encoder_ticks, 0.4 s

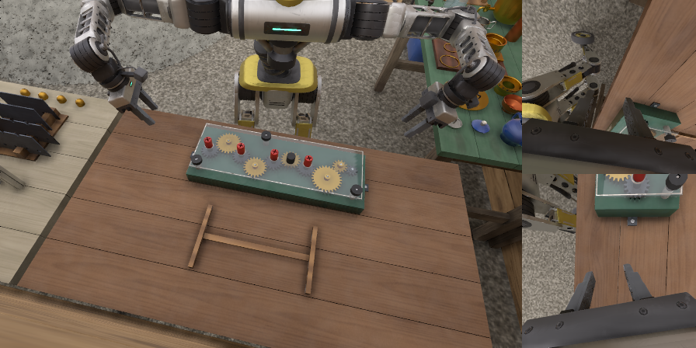R joints 96 107 -93 123 -68 89 -78, 258 -374 949, -4 37 -93, 100 9 0, 48. L joints 117 108 -109 124 -72 95 -76, 257 372 947, -3 -37 -93, 100 -9 0, 48. Torso joints 378. Base. Camera 809 -50 1559, -51 0 -86, -4 100 2
3142,3261,995,3447,1272,3066,1163,48,3378,3280,806,3456,1231,3127,1187,48,378,0,0,2048

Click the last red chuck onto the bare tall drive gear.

done
